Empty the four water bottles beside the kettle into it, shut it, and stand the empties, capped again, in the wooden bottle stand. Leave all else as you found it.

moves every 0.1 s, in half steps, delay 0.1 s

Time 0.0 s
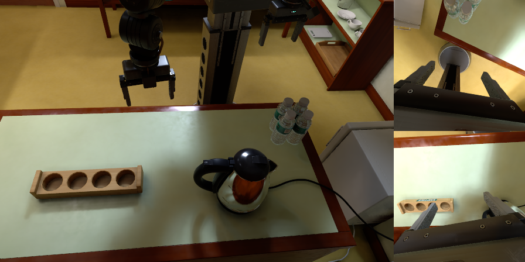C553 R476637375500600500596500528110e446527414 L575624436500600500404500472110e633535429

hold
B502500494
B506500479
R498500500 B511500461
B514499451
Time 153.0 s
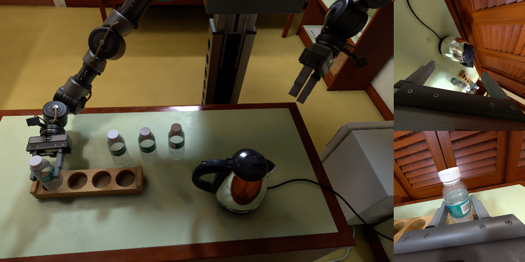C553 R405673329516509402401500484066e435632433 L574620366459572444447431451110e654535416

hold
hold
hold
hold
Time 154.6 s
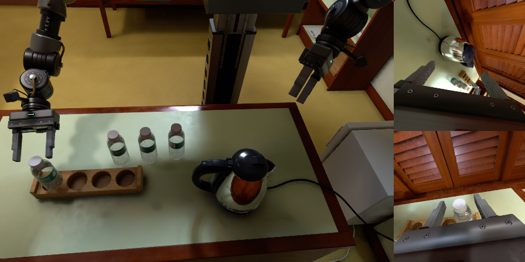C553 R405649334518538409402500480062e405583449 L574620366459572444447431451110e654535415

R570476537534482511495
R584494541534482511495
R588502542535482513495
R591502544533482514495
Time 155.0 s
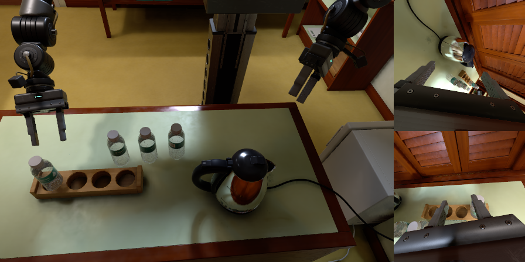C553 R420644343525560424405498468052e403577454 L574620366459572444447431451110e654535416

R591504544532482512495
R591504544534482511500
R588502542532482512500
R578502537530484512500
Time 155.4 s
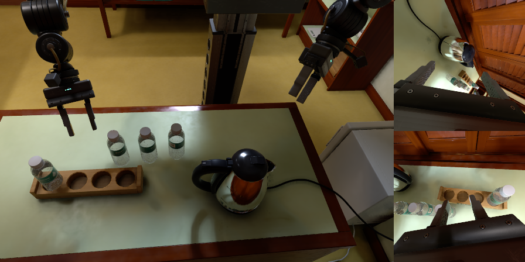C553 R439645353527578444411498455048e404574449 L574619366459572443447431451110e654535416

R557502526523490508500
R537502515514494505500
R517502508
hold
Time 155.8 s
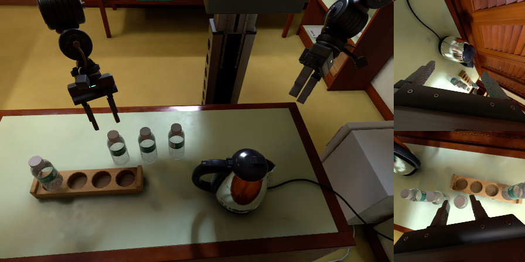C553 R449645358526587457414500449048e407572443 L574620366459572444447431451110e654535416

hold
hold
hold
hold
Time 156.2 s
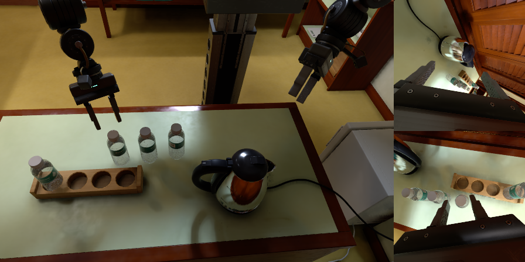C553 R449645358526587457414500449048e407572443 L574619366459572444447431451110e654535416

R503514497
R503532495
R503548495
R501556496
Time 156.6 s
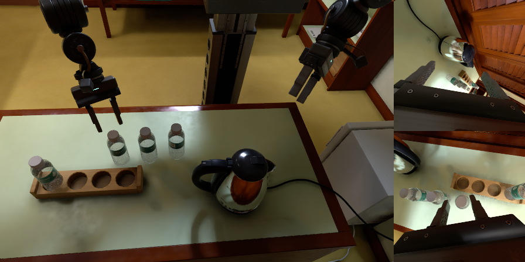C553 R450650358526587457414500449048e408574441 L574619366459572443447431451110e654535416

R499548498
R500530500
R500512500
hold
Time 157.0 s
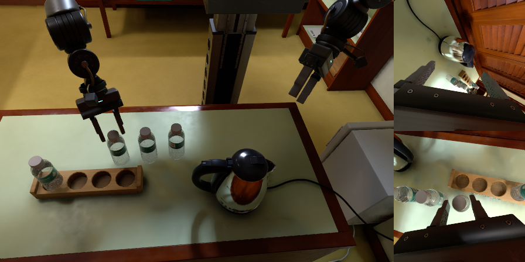C553 R450658357526587457414500449048e408576440 L574620366459572444447431451110e654535416

hold
R500498500501500502460
R500498500501500502460
R500498500500500500460
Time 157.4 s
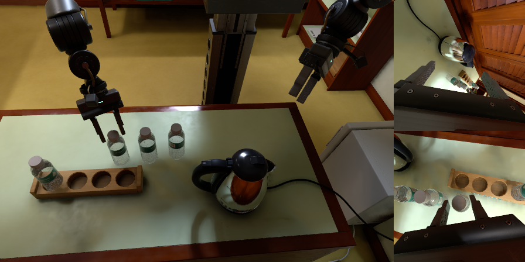C553 R450658357525587457414500449039e408576440 L574619366459572444447431451110e654535416

R501500502500500500468
hold
hold
hold
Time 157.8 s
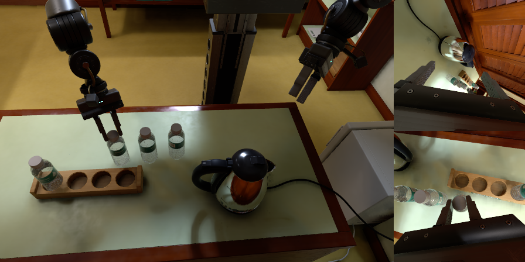C553 R450658357525587457414500449031e408576440 L574619366459572444447431451110e654535416

R500488500
R499472498
R494446491
R483426484
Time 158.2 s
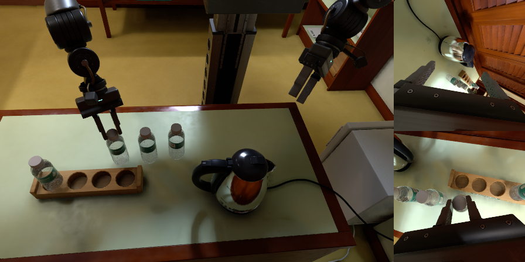C553 R450655357525587457414500449031e408574441 L574620366459572444447431451110e654535416

R462428469
R446446453
R429472438e520478466
R419494431500500500500
